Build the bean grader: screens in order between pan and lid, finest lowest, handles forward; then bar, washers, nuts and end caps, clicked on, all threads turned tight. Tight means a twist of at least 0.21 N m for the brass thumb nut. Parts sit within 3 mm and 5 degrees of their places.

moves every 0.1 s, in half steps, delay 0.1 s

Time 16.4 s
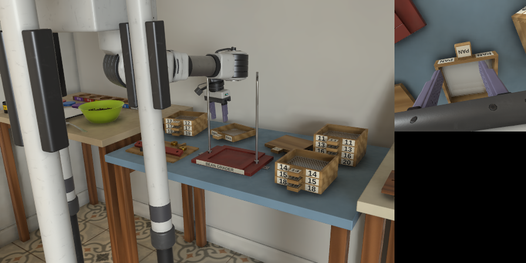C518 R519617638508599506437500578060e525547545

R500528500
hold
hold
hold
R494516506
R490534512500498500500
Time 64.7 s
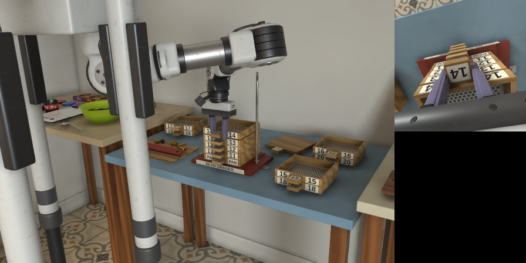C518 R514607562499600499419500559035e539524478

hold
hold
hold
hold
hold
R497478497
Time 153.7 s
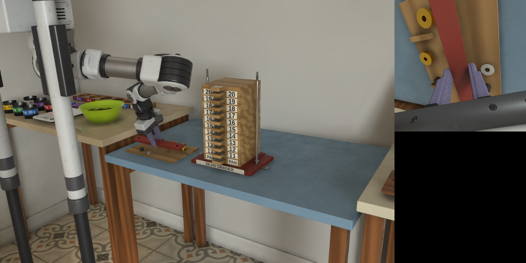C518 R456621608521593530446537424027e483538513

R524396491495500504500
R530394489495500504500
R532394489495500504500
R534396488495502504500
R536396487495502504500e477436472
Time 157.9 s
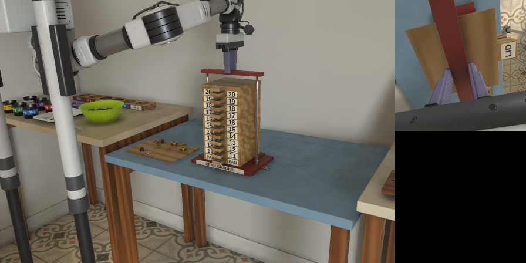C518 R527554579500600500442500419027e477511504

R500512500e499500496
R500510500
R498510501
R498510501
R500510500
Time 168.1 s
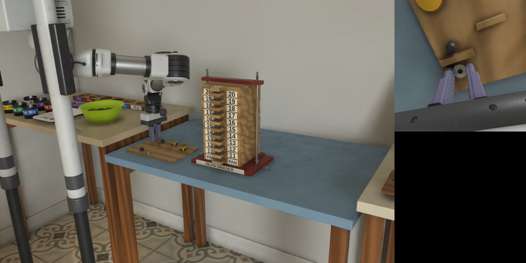C518 R450634639500600500433500426021e480546558

R502458499
R509444495
R517440488
R528426477e511454466
R536414470e514442455
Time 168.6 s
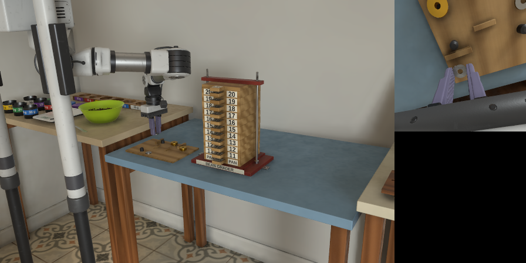C518 R452622637500600500433500426021e483539553

R541404466
R543404466
R545404465e504446446
R545406465e500446451
R545406465498502501500e498452452
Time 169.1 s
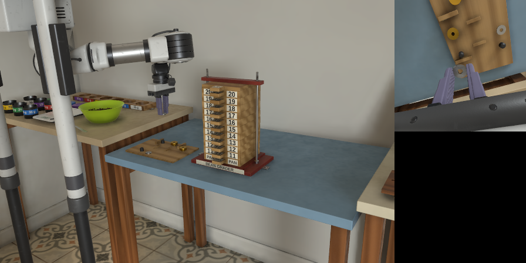C518 R463596628500600500433500425021e484524538

R545406465e496458453
R547406464e493456451
R549408464e490456455
R549408464e489458457
R548408462500502500500e488462460
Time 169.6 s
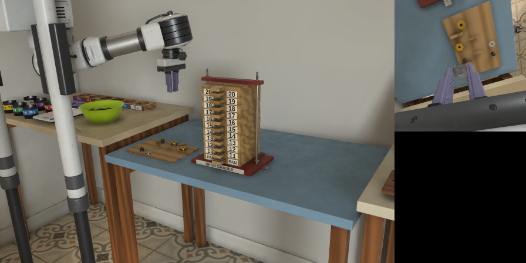C518 R475571618500600500433500426021e482513526

R550410461e486464460
R553412458e485466465
R557416456e484466467
R562422453500502500500e485470469
R568438446e487480469
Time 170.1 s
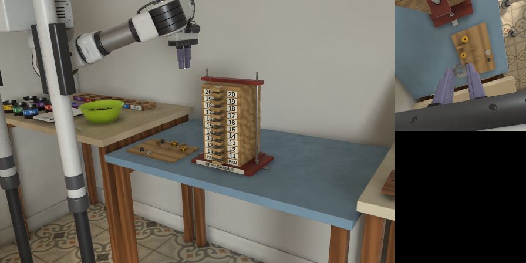C518 R489548607500600500432500426021e478504517

R573456442500502500500e491492469
R570490447e496506472
R559522456500502500500e499516475
R535542473
R513544489
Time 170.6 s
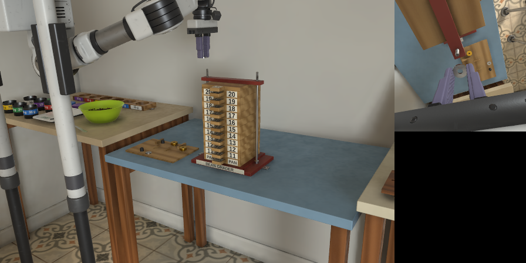C518 R506544594499600500431500428021e477506509

R502528499
R500510500
hold
hold
R500502500
R499506503
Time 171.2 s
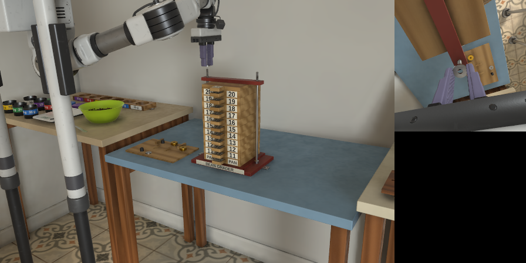C518 R507549593500600500431500428021e477508508

R499510503
R499512503
R501512502
R500512500
R500512500
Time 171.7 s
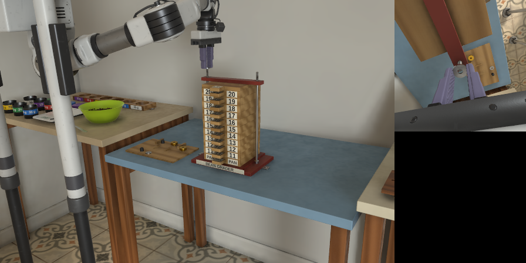C518 R507551594500600500431500428021e478509508

R500512500
R498512501
R498512501
R500512500
R500512500
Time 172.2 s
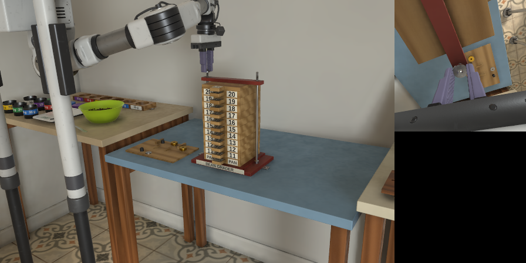C518 R507554594500600500431500428021e478511508

R500512500
R500512500e499498498
R500512500
R500510500
R500510500
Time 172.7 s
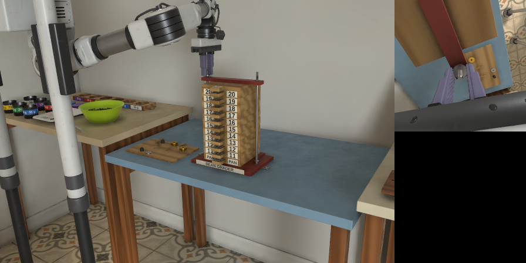C518 R507558594500600500431500428021e478512508

hold
R500502500500500500515
hold
hold
hold
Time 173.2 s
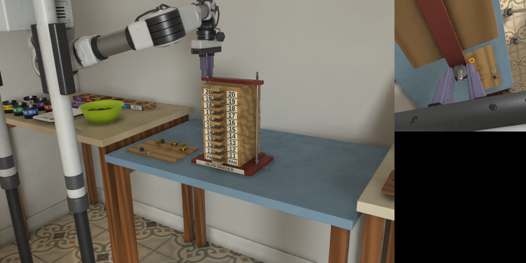C518 R507559594500600500431500428024e479512508

hold
hold
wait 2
R500478500
R498454501
R488438502
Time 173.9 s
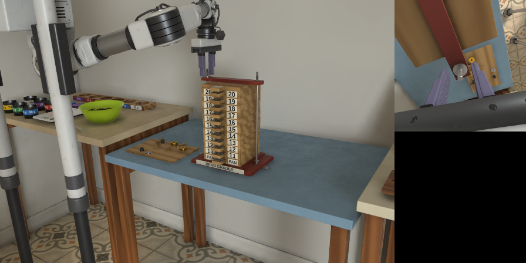C518 R507554594500600500431500428036e478511508

R473440503500502500506e491466503
R448462508e489468498
R423492511500502500500e491482493
R413528512500502500500e497500492
R416556513500502500500
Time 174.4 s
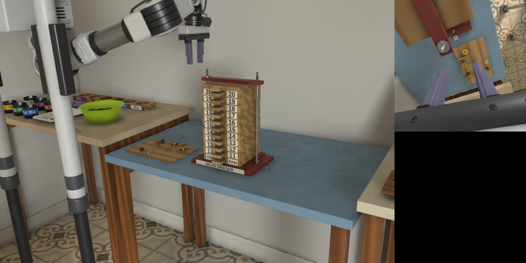C518 R491548596500600500430500429042e476505507

R424576512500502500500
R432586512e510530503
R438590510e510530505
R441592508e511532513
R444594509501502502500e512536517
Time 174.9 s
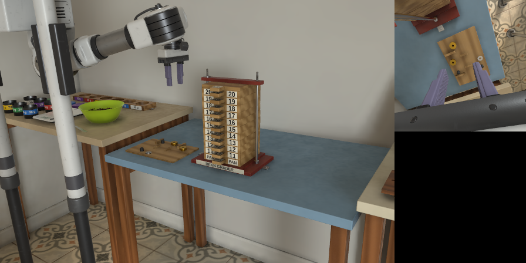C518 R474571599500600500429500430042e479513508

R446596511e513540519
R448596508e513540523
R450594507500500500500
R450594507
R450596509
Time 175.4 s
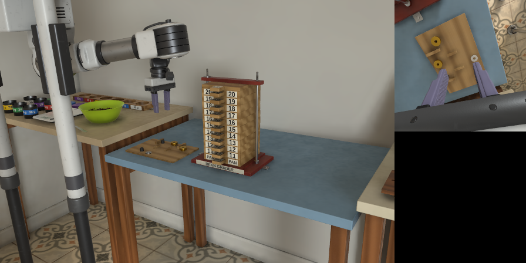C518 R460596601500600500428500431042e482524514

R450598509
R452596509e509552537
R456592507
R462586505
R472570504
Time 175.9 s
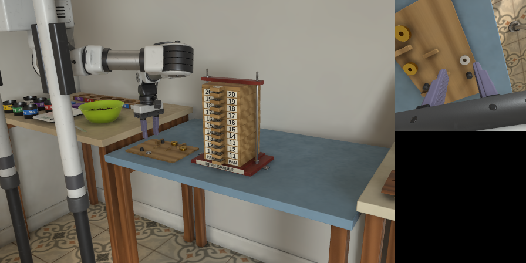C518 R448621603500600500428500431042e484539523

R484550504
R496526501
hold
Re501490504
hold
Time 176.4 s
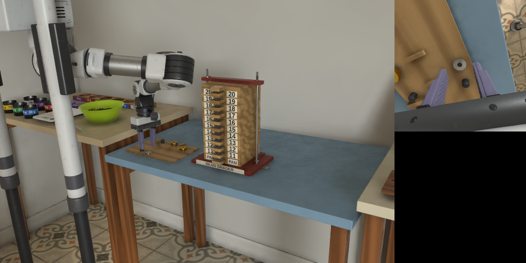C518 R446628604500600500428500431042e484543525

hold
R500500500
R500504500
R500510500
R502512499
R502512499
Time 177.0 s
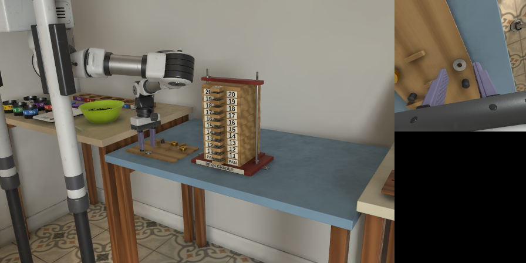C518 R446629604500600500428500431042e484543526

R502512499
R500512500
R500510500
R500510500
R500512500
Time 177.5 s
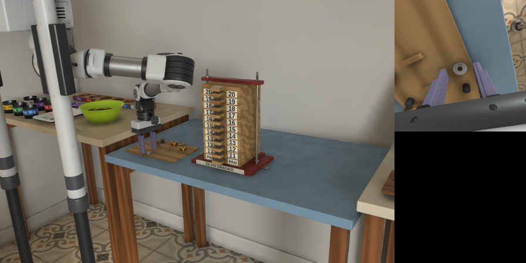C518 R447632604500600500428500431042e484545526

R500512500
R500512500
R500508500
R500500500
hold
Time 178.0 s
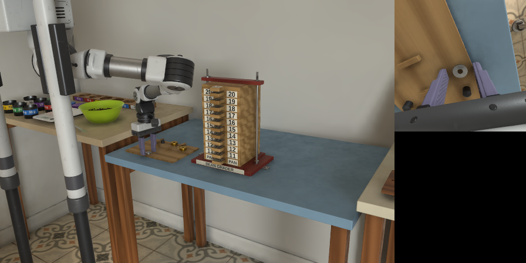C518 R447634604500600501428501431042e484546526

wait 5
R500500500500500500460
R500500500500500500460
R500500500500500500460
hold
hold
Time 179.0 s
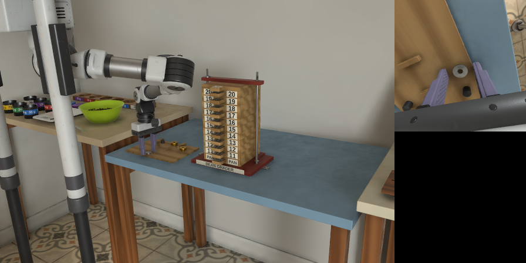C518 R447634604500600500428500431034e484546526

R500500500500500500473
hold
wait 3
R500480500
R502458499
R511448494
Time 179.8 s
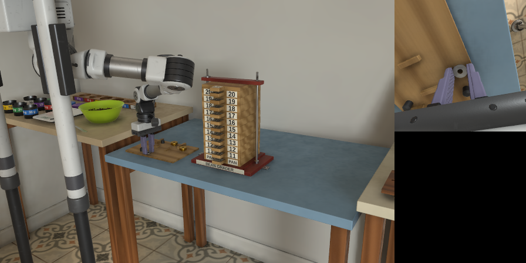C518 R447631604500600500428500431022e484543525

R522446490
R541434483
R554420479
R561412474e490434442
R565412473
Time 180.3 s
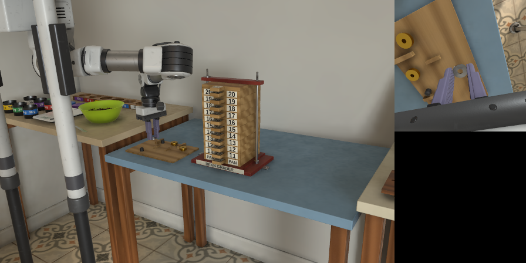C518 R456613600500600500428500430022e483531514

R566412472
R566414472
R566414472
R566414472e478456461
R568416471e478458468
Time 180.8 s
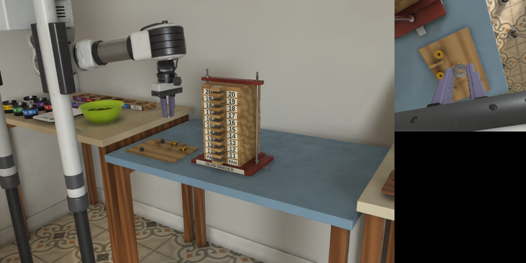C518 R473590592500600500428500430022e478518501

R570416471e479464471
R573418472e483472476
R575420471e485472482
R577422471e487474488
R578424468500500500500e489476493
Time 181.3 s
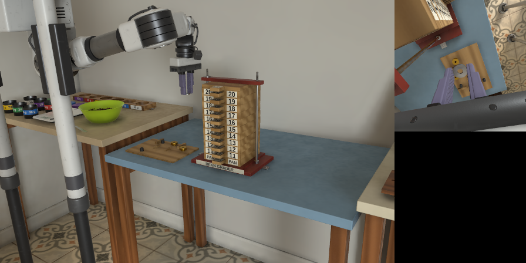C518 R492568584500600500428500430022e473510495

R580428469e491476499
R584432468e496478508
R586436467e500482513
R588440466e502482518
R592442467e505484526
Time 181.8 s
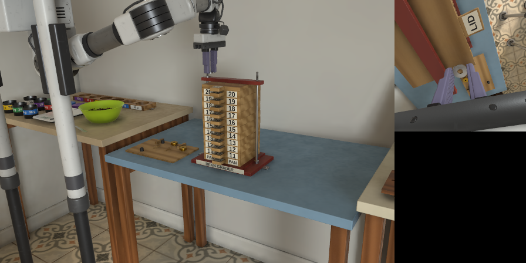C518 R514549576499600501428500430022e472505497

R594448466e510488533
R598462465500498500500e514494540
R601480462e519500546
R592510465e519512540
R577536472
